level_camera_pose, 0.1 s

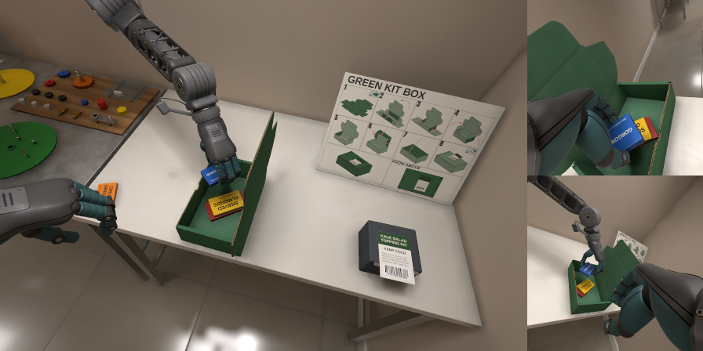R -238 367 174, 14 99 10, 79 -17 59, 30, tips 15 24 125, 21 69 125, 4 70 125, -12 70 121. L -82 533 414, 0 100 1, -56 0 83, 47, tips 15 -13 124, 21 -76 125, 4 -75 125, -13 -75 122. Base. Camera 1455, 5 79 61, 100 -7 0
R441592294514599510579483559030t500500500i500500500m500500500r500500500 L480633354500600501444500583047t500500500i500500500m500500500r500500500 B500500500

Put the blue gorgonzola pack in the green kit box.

R441592293514599510579483559029i500500501 L484633344500600501457500590032t500488499i500506499m500504500r500502499
